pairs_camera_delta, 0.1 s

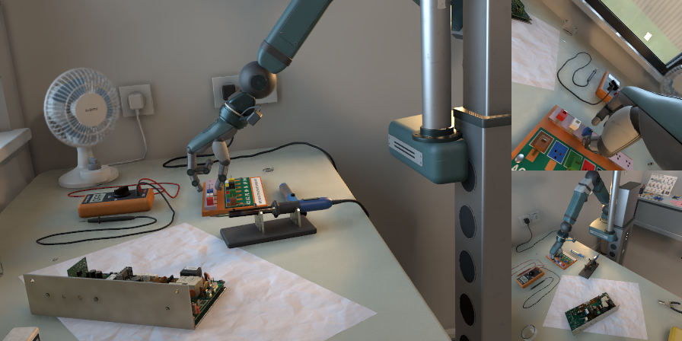R -96 29 1304, 6 97 23, -100 6 3, 12, tips 15 28 124, 15 66 126, 6 44 74. Base. Camera 417, -9 -96 -27

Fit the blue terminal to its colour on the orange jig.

position x=+0 y=+9 z=+2 rotation rx=-0.1 ry=-0.1 rz=+0.0 grip=-3 thumb thumb_x=+0 thumb_y=+3 thumb_z=-1 index index_x=+1 index_y=-5 index_z=-1 middle middle_x=+0 middle_y=+0 middle_z=+0 | base forward=+0 left=+0 turn_left=+0.0
